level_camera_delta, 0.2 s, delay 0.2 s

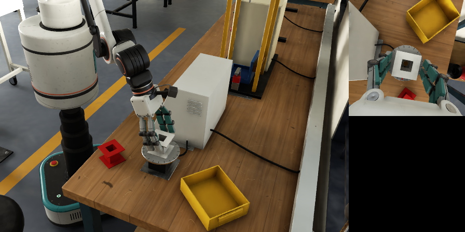R -16 647 761, 32 94 -14, -40 0 -92, 83. Camera 1619, 2 60 80, 100 -4 0

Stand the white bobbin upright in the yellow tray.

R500499500500500500478
